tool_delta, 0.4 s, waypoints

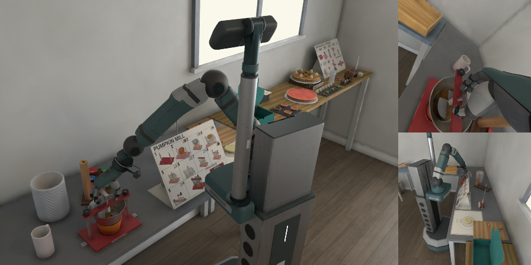R -321 889 1078, -1 100 4, -94 0 -33, 39, tips 15 20 124, 24 74 125, 7 74 125. Base. Camera 1039, 1 48 87, 100 -2 0

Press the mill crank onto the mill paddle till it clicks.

R488503456500500500499t500501500i500500500m500500500 B500500500
